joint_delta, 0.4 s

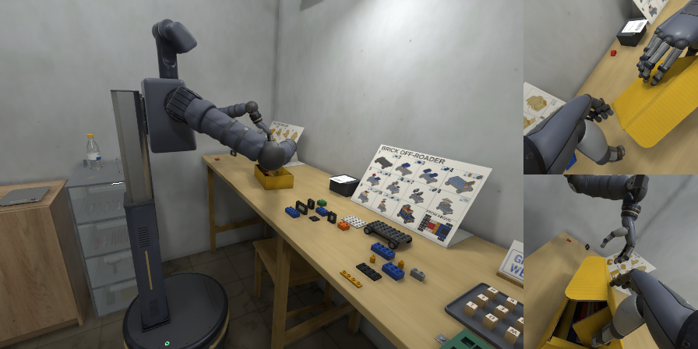R joints 56 42 -72 95 110 -30 -51, 542 -29 134, 14 45 -88, 27 84 48, 96, tips 15 -11 123, 20 95 127, 4 106 125, -12 107 122, -28 104 102. L joints 67 41 -64 102 61 -81 33, 558 151 188, -18 7 -98, -91 36 19, 60, tips 15 -9 124, 21 -84 126, 4 -84 125, -12 -85 122, -27 -87 110. Torso joints 805. Base. Camera -91 -1088 477, 44 84 -32, 89 -46 3

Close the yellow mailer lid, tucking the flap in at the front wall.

R504499497500496500505499t501501500i501500500m500501501r500500500l500500500 L502407460509418448680501t500500500i500500500m500500500r500500500 B500500500
